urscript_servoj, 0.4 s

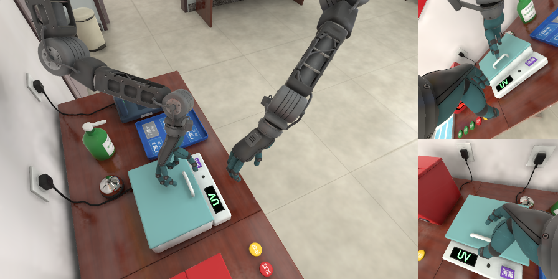R joints 26 4 -76 81 -5 -83 154, 433 95 152, 32 48 -82, 41 -85 -34, 74, tips 15 9 124, 24 84 126, 4 112 124, -10 40 66. L joints 6 63 -41 107 67 -32 -43, 426 279 193, 19 9 -98, -44 90 0, 62, tips 15 -8 125, 21 -85 125, 4 -85 126, -13 -86 122. Torso joints 593. Base. Camera 771 172 809, -58 0 -81, -1 100 1
servoj([0.4588, 0.0631, -1.3212, 1.4102, -0.0891, -1.4535, 2.6796]) # right
rq_move(58) # right
set_thumb([0.015, 0.009, 0.124]) # right
set_index([0.024, 0.084, 0.126]) # right
set_middle([0.004, 0.112, 0.124]) # right
set_ring([-0.010, 0.040, 0.066]) # right
servoj([0.1055, 1.1080, -0.7148, 1.8713, 1.1763, -0.5672, -0.7479]) # left
rq_move(89) # left
set_thumb([0.015, -0.008, 0.125]) # left
set_index([0.021, -0.085, 0.125]) # left
set_middle([0.004, -0.085, 0.126]) # left
set_ring([-0.013, -0.086, 0.122]) # left
set_torso([0.593])
set_base([0.000, 0.000, 0.0000])

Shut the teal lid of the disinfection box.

servoj([0.4859, 0.1197, -1.3024, 1.6082, -0.0465, -1.5994, 2.6464]) # right
rq_move(93) # right
set_middle([0.006, 0.085, 0.126]) # right
set_ring([-0.010, 0.040, 0.067]) # right
servoj([0.1059, 1.1068, -0.7152, 1.8697, 1.1754, -0.5670, -0.7484]) # left
rq_move(90) # left
set_middle([0.004, -0.086, 0.126]) # left
set_base([0.000, 0.000, 0.0006])
